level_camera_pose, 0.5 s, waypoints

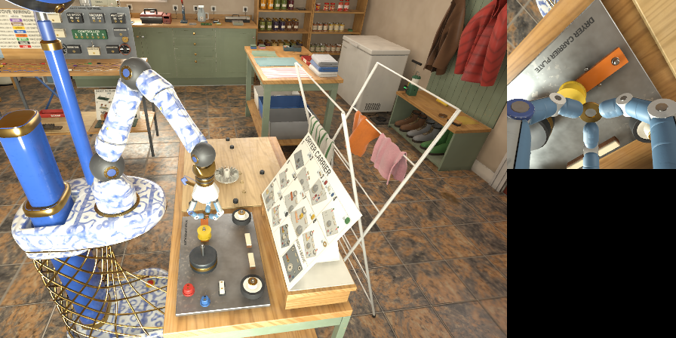R -134 745 810, 0 100 2, 87 -1 49, 21, tips 0 -19 132, 16 9 132, -16 9 132. Base. Camera 837, 2 56 83, 100 -4 0
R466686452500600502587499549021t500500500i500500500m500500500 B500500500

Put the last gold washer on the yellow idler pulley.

R463685444500600501588500548006t500503499i496497498m504498498
